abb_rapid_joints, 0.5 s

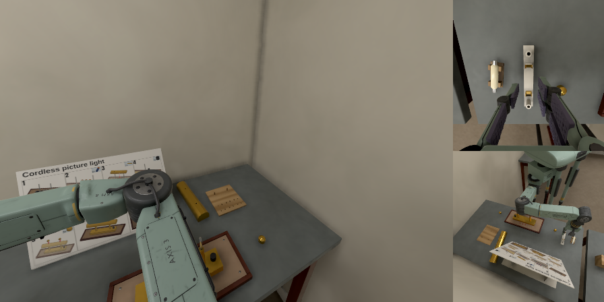R joints -30 107 -83 98 -72 94 100, 300 498 73, 0 0 -100, 51 -86 0, 36. Torso joints 616. Base. Camera 248 7 519, 91 7 -41, 8 -100 0
MoveAbsJ [-30.1,106.8,-83.1,98.4,-72.3,94.2,99.6], vmax, fine, tool0;
g_MoveTo 35.6;
Set_torso [615.6];
Set_base [0.0,0.0,0.0];

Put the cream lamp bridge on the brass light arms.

MoveAbsJ [-29.8,105.2,-84.9,99.7,-74.1,92.3,100.0], vmax, fine, tool0;
